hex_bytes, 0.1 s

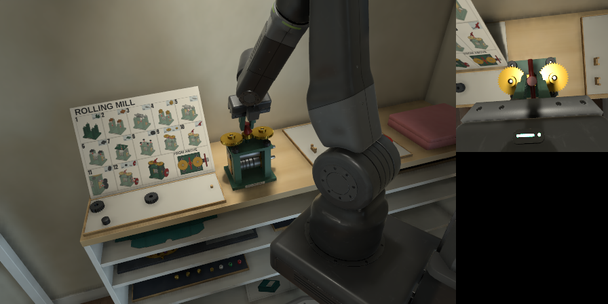R 19 435 793, -10 91 41, 97 0 24, 19. Camera 629, -5 55 83, 100 9 0

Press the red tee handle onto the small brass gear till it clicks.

7FB8018057F97F77FDBB4
